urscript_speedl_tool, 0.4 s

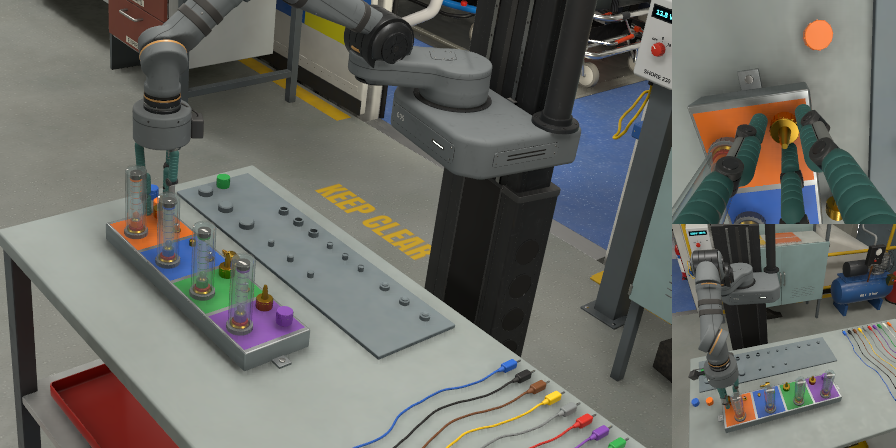R -231 933 1642, 0 100 0, 30 0 95, 33. Base. Camera 990, 5 50 87, 100 -9 0

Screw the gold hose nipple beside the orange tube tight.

speedl(in_tool([0.000, -0.001, 0.000, 0.00, 0.00, -0.53]), a=5)
rq_move(216)
set_base([0.000, 0.000, 0.000])
